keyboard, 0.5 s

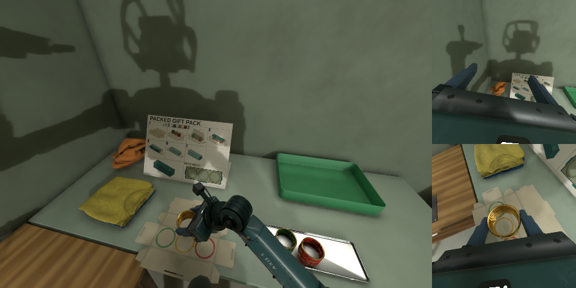R -91 487 283, -66 69 30, 42 1 91, 65. L -460 -31 222, 6 12 99, 97 21 -9, 110. Base. Head -5 34. Camera 597, 0 57 82, 100 0 0

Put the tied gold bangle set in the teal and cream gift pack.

R> a18 f11 w2 q1 x4
